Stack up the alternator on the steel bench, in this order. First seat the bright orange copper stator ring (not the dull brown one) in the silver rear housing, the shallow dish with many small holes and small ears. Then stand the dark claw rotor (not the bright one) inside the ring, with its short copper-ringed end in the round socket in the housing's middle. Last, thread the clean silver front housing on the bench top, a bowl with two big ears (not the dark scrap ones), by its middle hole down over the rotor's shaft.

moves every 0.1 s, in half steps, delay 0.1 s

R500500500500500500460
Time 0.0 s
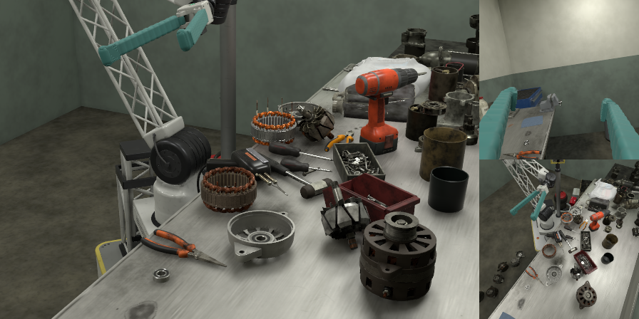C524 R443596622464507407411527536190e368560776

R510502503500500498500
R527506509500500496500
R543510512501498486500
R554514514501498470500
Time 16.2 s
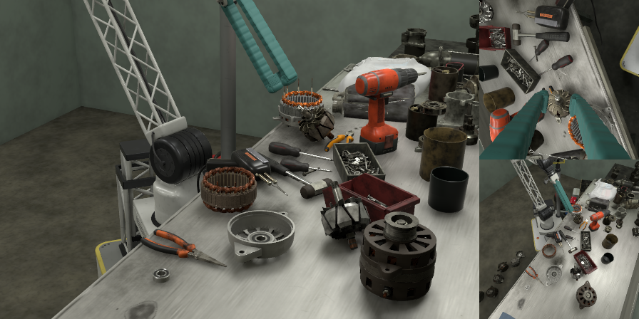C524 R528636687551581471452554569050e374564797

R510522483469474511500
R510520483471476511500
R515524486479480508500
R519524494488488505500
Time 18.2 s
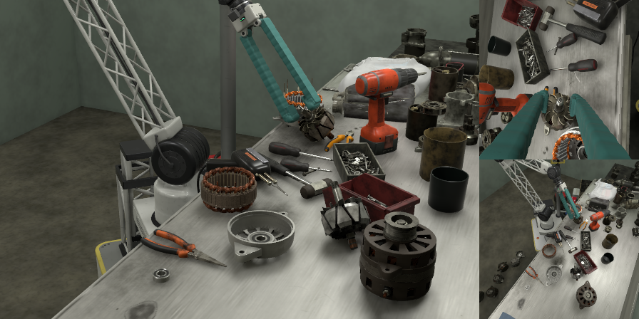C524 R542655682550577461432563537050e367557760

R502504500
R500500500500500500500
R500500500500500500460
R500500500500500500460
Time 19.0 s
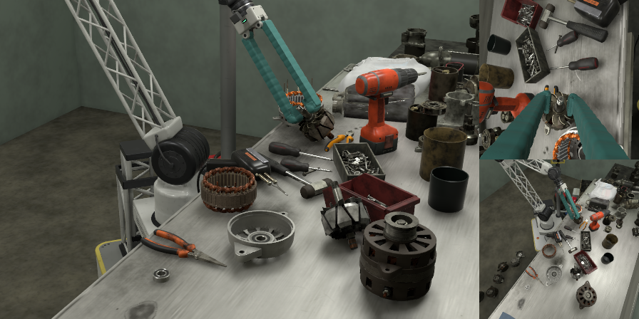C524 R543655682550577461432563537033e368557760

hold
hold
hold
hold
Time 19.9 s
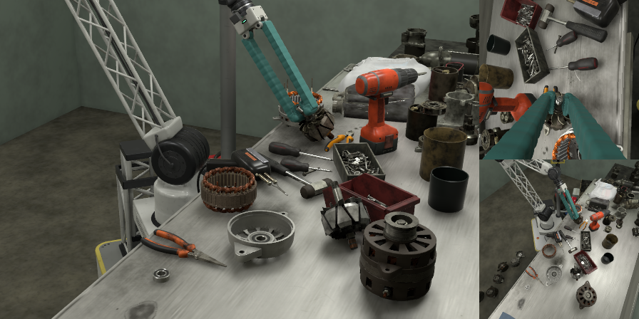C524 R543656682550578461432563538016e369556760

R504496502517516506500
R506496503523522508500
R504494498523528510500
R504494504527528509500
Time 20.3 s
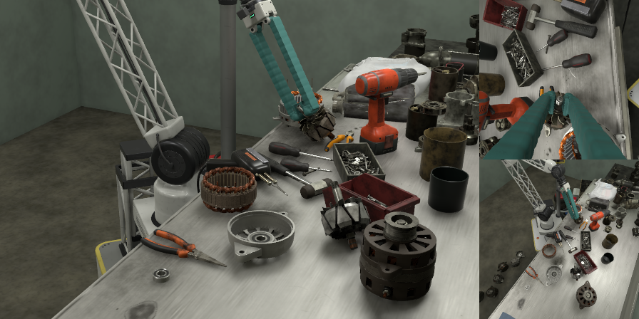C524 R543656682541584465434554553016e379551758

R502496500527530507500
R502496502525530507500
R502496500523530508500
R504494502523530510500
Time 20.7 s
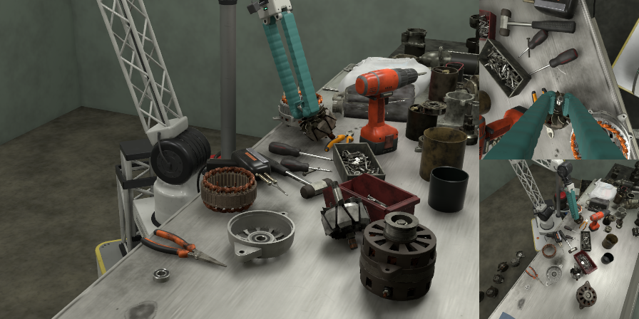C524 R544655683529593476445537575016e396544759

R504494502525530509500
R506494501523530510500
R506492503523530510500
R506494501523530510500
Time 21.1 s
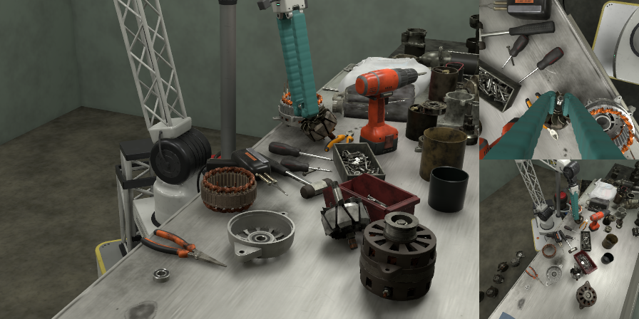C524 R544655683519597487458520589016e413539756

R506494503523530510500
R506492501521530512500
R506490501519530512500
R506492503521532512500
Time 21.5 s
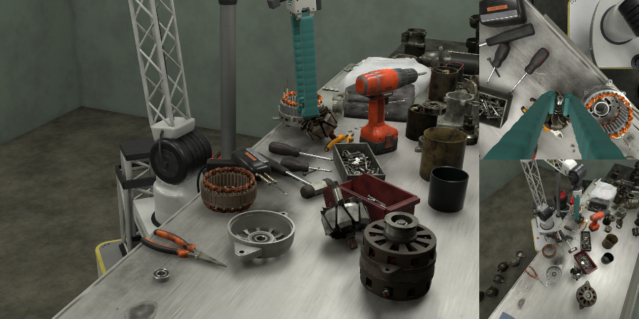C524 R545654684509600503481499598016e428535750

R504494504523532510500
R504494502521530510500
R504494502521532510500
R506492503519532510500
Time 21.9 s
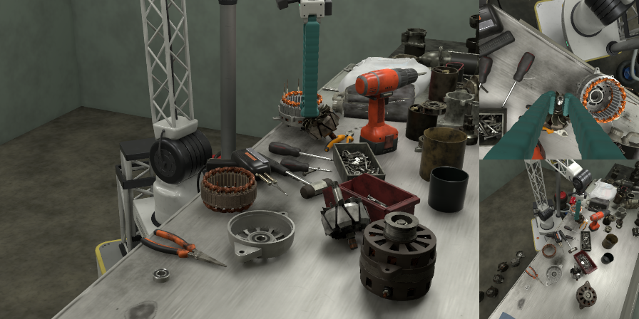C524 R546653684504598518504482598016e441533743

R506492501521532510500
R504494502521532510500
R504494502521532510500
R504494504519532510500
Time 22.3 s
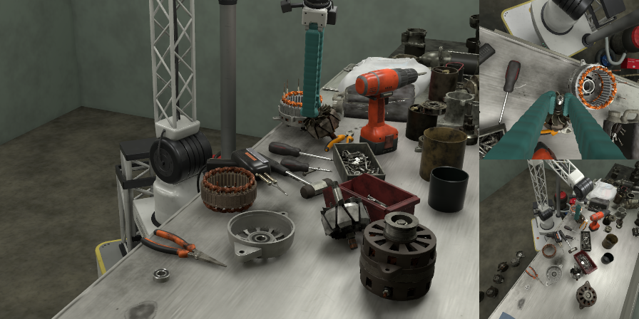C524 R547653684502595531525469592016e451533736

R504494504517532510500
R504494504517534510500
R506494501519534510500
R506492501519534510500
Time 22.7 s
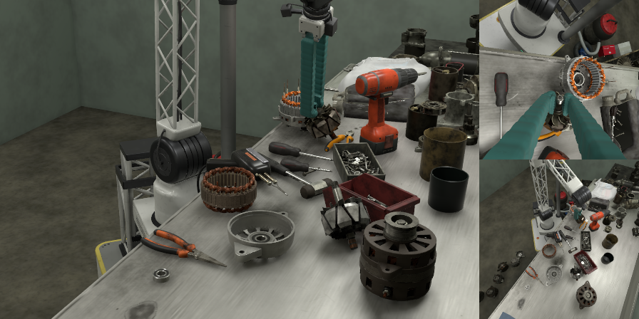C524 R548652685506589545551458575016e457533730

R506492501517534510500
R506494501517534510500
R506494501517532510500
R508492501515532512500
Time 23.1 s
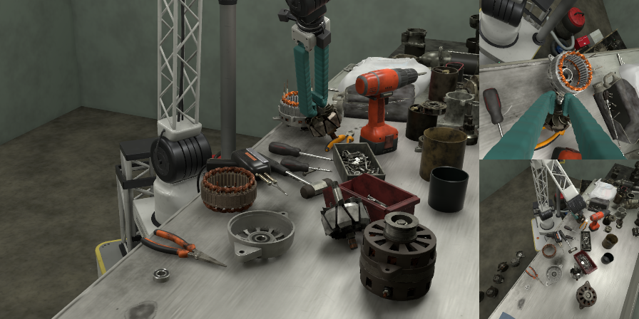C524 R550651686513582556570453553016e460533725

R508492503513534513500
R508492503514534515500
R510492501514536515500
R512492501514534517500
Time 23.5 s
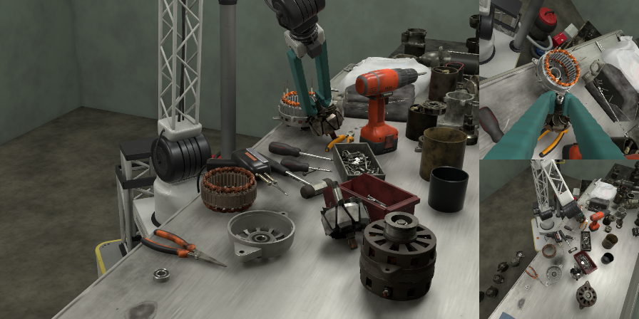C524 R551650686520576561584455529016e460533724

R512492503512534517500
R514492503510534519500
R516492502508534519500
R518492502508534519500
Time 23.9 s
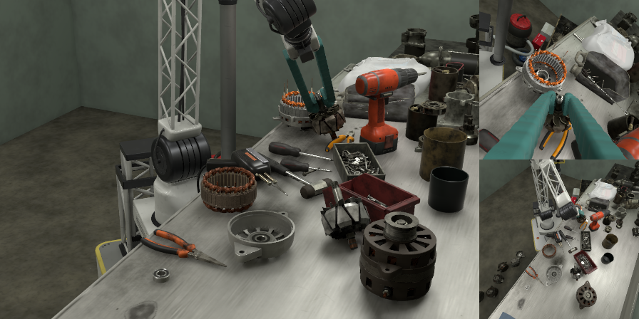C524 R554649687527573562593464502016e459533724

R519494504506534519500
R519494504506534519500
R518496502506536519500
R518496502506536517500
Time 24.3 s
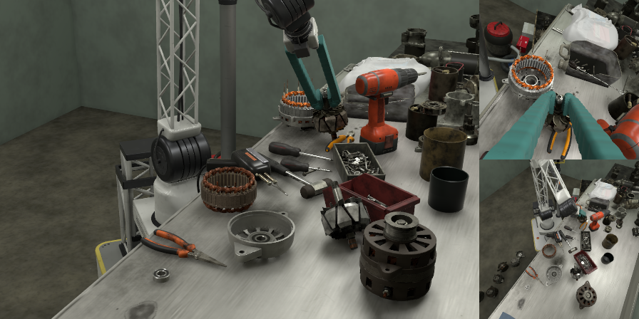C524 R558648687531575558595478477016e456533729

R516496502504536516500
R516498502504536516500
R514498503503536514500
R514498503503538514500
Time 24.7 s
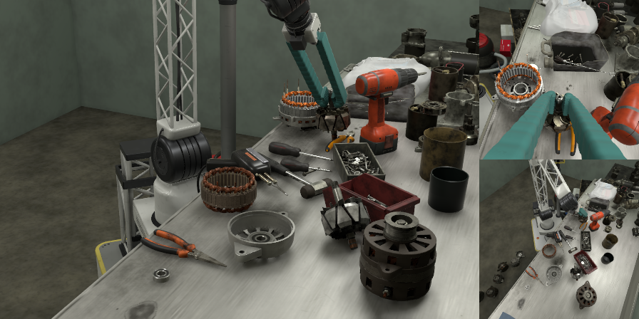C524 R562648688536578551588490453016e452533736

R512498503501538512500
R510500501501538510500
R508500501501538508500
R504498502503538506500
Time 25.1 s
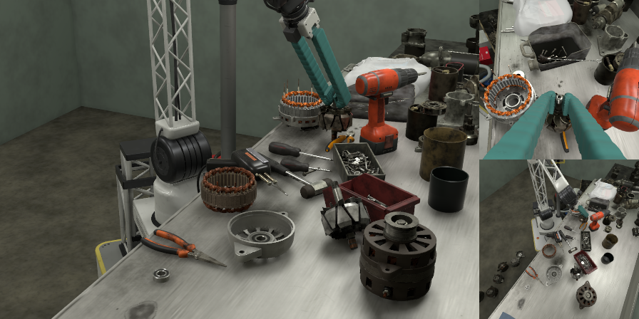C524 R565647688541582540572498431016e444533745

R502496500502534502500
R500486500502528502500
R500472500500522502500
R498452502502522500500
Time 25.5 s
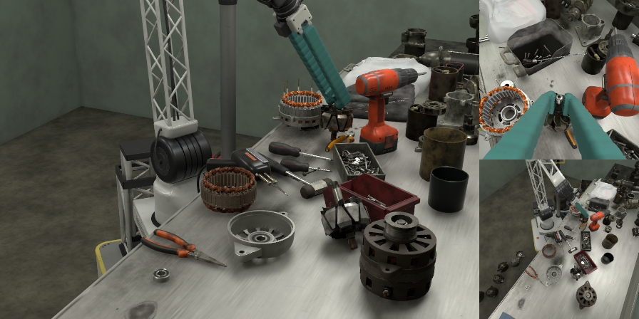C524 R566647688548583529553500415016e436535755

R496438500500526498500
R492430503500530498500
R487414507500530498500
R482418516500526498500
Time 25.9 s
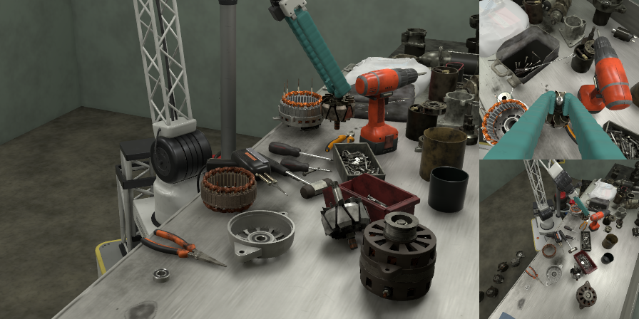C524 R566638689551583520536500407016e427537764

R476432521500522498500
R473450529502516498500
R465458534504510498500
R460468538502506498500
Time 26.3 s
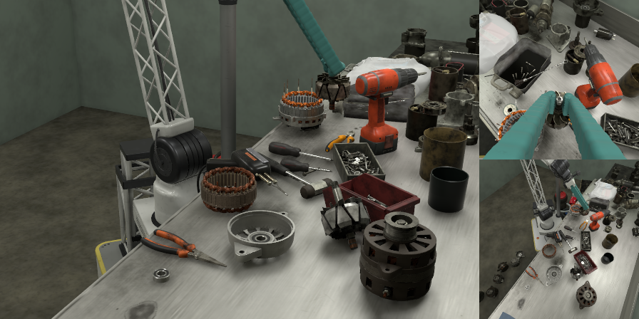C524 R562625693554583510519500402016e414542773

R455474547
R452476555
R454476555
R461478548
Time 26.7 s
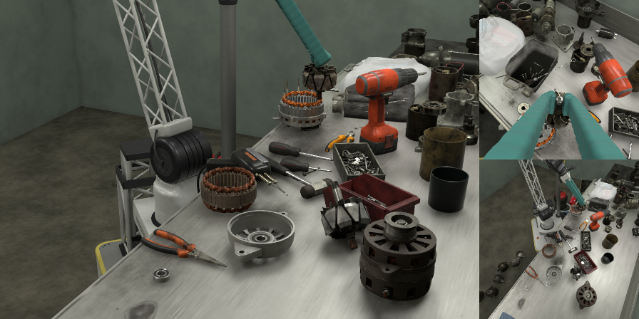C524 R553622703555583509516500401016e403547783

R468484542
R475492533
R480496524
R488500515
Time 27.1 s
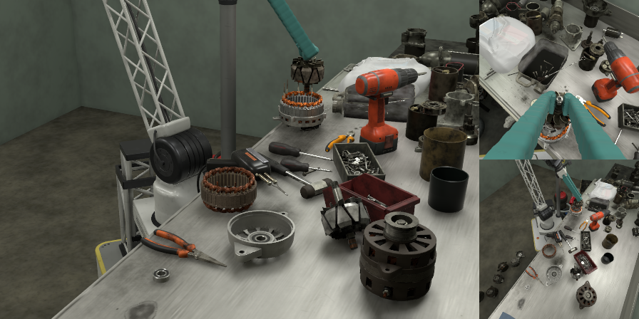C524 R546620712555583509516500401016e393552787

R492500505
hold
hold
R498490500
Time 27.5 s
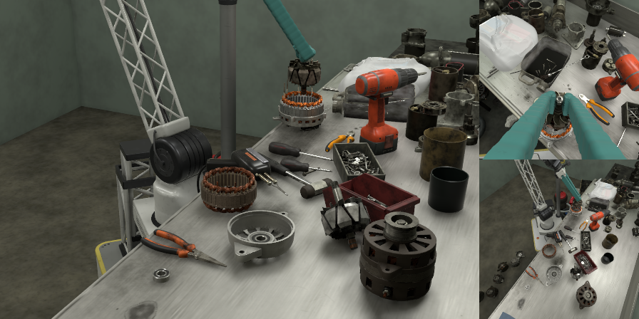C524 R545622714555583510517500401016e392553789

hold
hold
R496488500
R494490499500502502500
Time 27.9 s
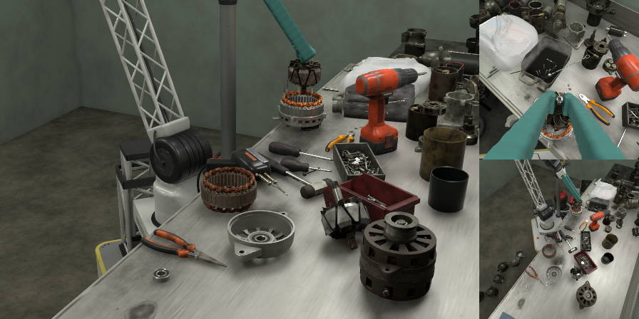C524 R545622714555583510517500401016e392553789

R492490499
R492488501
hold
hold
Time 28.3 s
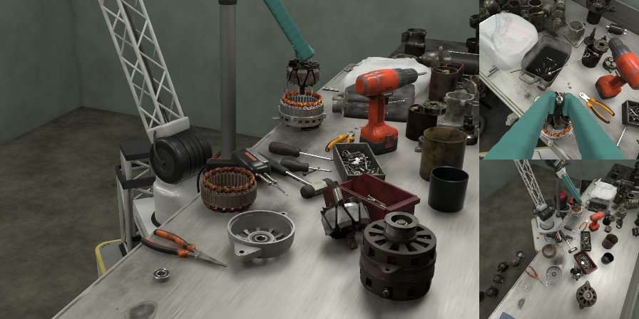C524 R544622714554583510517501401016e391553788

hold
hold
R498490502500498498500
hold
